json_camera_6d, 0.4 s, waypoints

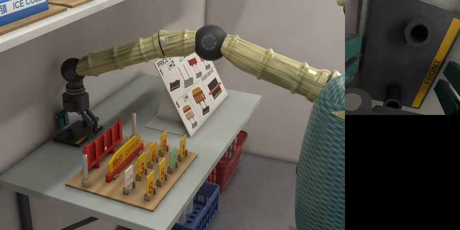R -343 54 1768, -2 90 44, 91 20 -36, 112. Base. Camera 866, 2 -89 -45
{"arm": {"position": [-0.343, 0.054, 1.768], "rotation": [0.415, -0.397, 0.819, 0.910, 0.199, -0.365], "gripper": 0.112}, "base": [0.000, 0.000, 0.000]}

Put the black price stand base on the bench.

{"arm": {"position": [-0.344, 0.073, 1.776], "rotation": [0.414, -0.398, 0.819, 0.910, 0.201, -0.363], "gripper": 0.112}, "base": [0.000, 0.000, 0.000]}
